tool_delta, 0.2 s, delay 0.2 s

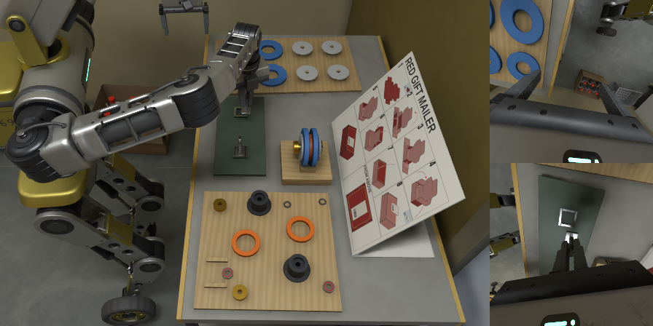R 4 810 815, 0 100 0, 92 0 39, 9. L -176 767 1074, 0 100 0, -100 0 -7, 110. Base. Camera 909, 0 80 60, 100 0 0

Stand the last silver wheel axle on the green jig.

R500500508500500500497 L500500500 B500500500
